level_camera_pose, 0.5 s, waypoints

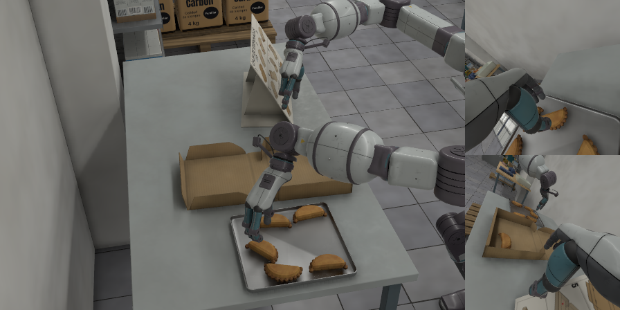R 151 1052 1723, -9 97 -20, -38 -22 -90, 67, tips 21 -1 153, 22 118 154, 9 54 93. L 26 1093 1141, -2 100 -6, 51 6 86, 49, tips 21 -23 153, 30 -93 154, 6 -93 155. Base. Camera 1195, -3 60 80, 100 5 0
R538763681491597480462478410067t500500500i500500500m500500500 L507773535498600494551506586049t500500500i500500500m500500500 B500500500

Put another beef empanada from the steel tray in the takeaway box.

R538763681491597479462478410067t501499500 L508791535496600494564507577050i500501500m500501500
